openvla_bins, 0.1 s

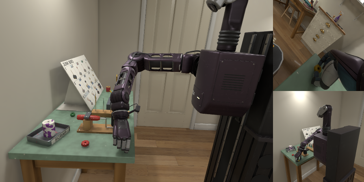R -46 224 613, -7 96 27, 22 28 -93, 9, tips 15 23 90, 15 53 91, 5 37 59, -8 34 53, -18 33 48. Base. Camera 400, 7 -95 -30

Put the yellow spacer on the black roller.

128 126 128 128 128 128 0 128 128 128 128 128 128 128 128 127 128 128 127 128 128 128 128 128 128
